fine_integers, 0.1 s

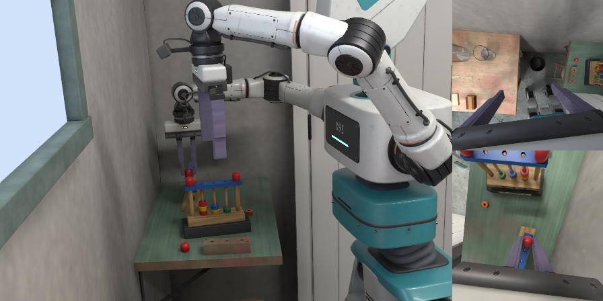R 444 -558 138, 0 0 -100, 99 -13 0, 25. L 473 121 415, 0 0 -100, 0 -100 0, 128. Base. Camera 674 1291 750, -18 -94 -28, -98 21 -6
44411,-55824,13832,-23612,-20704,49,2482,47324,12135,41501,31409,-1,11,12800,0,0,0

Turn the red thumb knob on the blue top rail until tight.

44413,-55773,13640,-27853,-14498,42,0,47353,12108,41479,31413,-2,4,12800,-9,0,0
